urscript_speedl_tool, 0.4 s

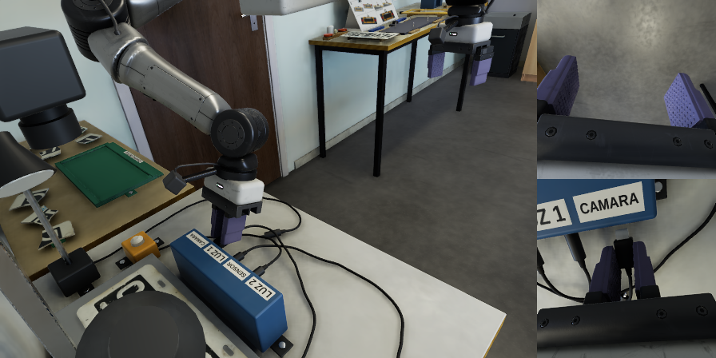R -117 382 454, -27 93 -26, -69 0 73, 17. L 381 262 768, -2 100 -6, -47 5 88, 94. Camera 434, -6 53 85, 99 12 0

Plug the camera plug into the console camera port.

speedl(in_tool([0.029, 0.000, 0.011, 0.00, 0.01, 0.00]), a=5) # right
rq_move(255) # right
speedl(in_tool([0.000, 0.000, 0.000, 0.00, 0.00, 0.00]), a=5) # left
rq_move(0) # left
